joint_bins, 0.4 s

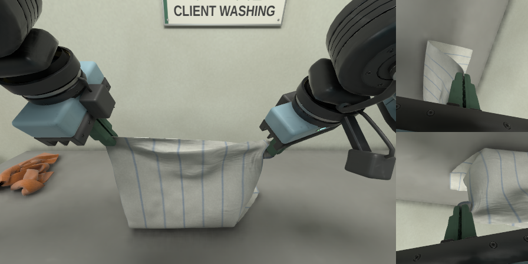R joints 145 39 -71 116 -95 103 -125, 507 -159 256, 55 1 -84, -29 94 -18, 2. L joints 148 39 -69 114 89 -107 -16, 496 167 286, 54 1 -84, 84 1 54, 2. Torso joints 276. Base. Head 0 24. Camera 245 0 411, 91 0 -41, 0 -100 0

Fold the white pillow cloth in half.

128 129 126 131 129 127 130 6 127 129 128 131 129 128 130 0 129 128 128 128 128 128
